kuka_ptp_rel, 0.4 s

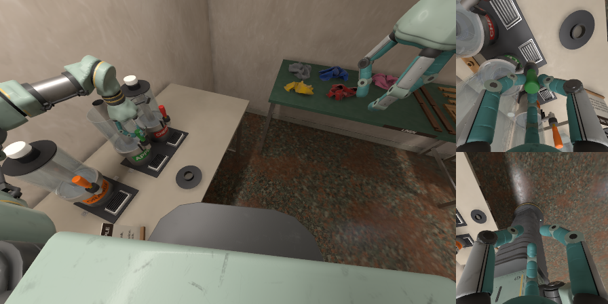R joints 126 50 -87 109 -112 142 -25, 383 -251 1352, 0 0 -100, -82 -58 0, 32, tips 0 -24 147, 21 12 146, -21 12 146. L joints 91 62 -96 90 -121 103 -109, 496 422 1066, -1 -1 -100, -25 -97 1, 23, tips 0 20 147, 17 -10 146, -16 -9 147. Torso joints 501. Base. Camera 99 8 1527, 58 6 -81, 10 -100 0

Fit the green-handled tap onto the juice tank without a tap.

R: PTP_REL {A1 0.02, A2 0.05, A3 0.01, A4 0.05, A5 0.01, A6 0.01, A7 0.00}
R: GRIP(31.9)
L: PTP_REL {A1 1.00, A2 -0.94, A3 -2.72, A4 6.47, A5 -9.00, A6 0.93, A7 7.74}
L: GRIP(52.0)
L: SET_thumb({thumb_x 0.0, thumb_y 16.1, thumb_z 0.3})
L: SET_index({index_x 15.3, index_y -8.5, index_z 0.3})
L: SET_middle({middle_x -16.3, middle_y -9.4, middle_z 0.4})
